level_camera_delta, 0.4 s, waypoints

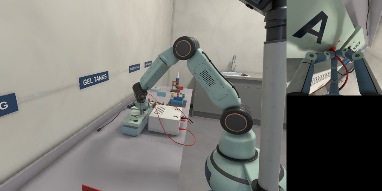R 8 427 1057, 8 75 65, 12 -66 74, 6, tips 0 -7 141, 11 6 143, -11 6 143. Base. Camera 542, 1 29 96, 100 -3 0

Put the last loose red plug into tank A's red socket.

R501500503500500499494t500509494i479488485m521488486 B500500500
